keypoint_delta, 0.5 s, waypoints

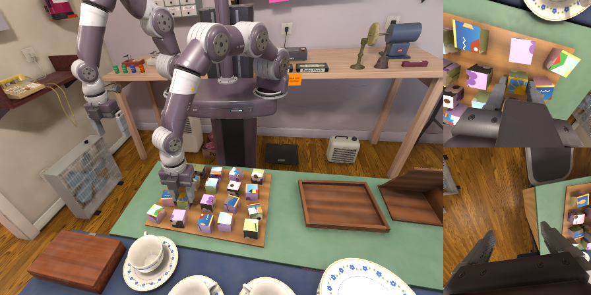R -434 403 687, 0 100 0, 98 0 -20, 94. L -174 545 486, 0 100 0, -98 0 19, 45. Base. Camera 1357, -5 59 80, 100 9 0

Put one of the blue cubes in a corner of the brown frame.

R500500500500500500500500500 L499500500518501497484501504 B500500500
